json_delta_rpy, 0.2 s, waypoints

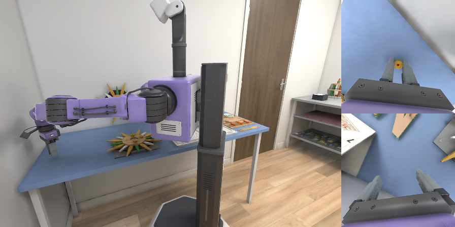R 400 -319 77, 0 0 -100, 4 100 0, 94. L 644 254 40, 1 -1 -100, 96 -27 1, 24. Base. Camera -176 722 455, 34 -89 -29, -94 -35 -2

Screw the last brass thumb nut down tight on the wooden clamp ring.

{"right": {"position": {"x": 0.1, "y": -0.1, "z": 0.0}}, "left": {"position": {"x": 0.1, "y": 0.0, "z": 10.8}, "rotation": {"roll": 0.0, "pitch": 0.1, "yaw": 0.0}, "grip": 0.00}}
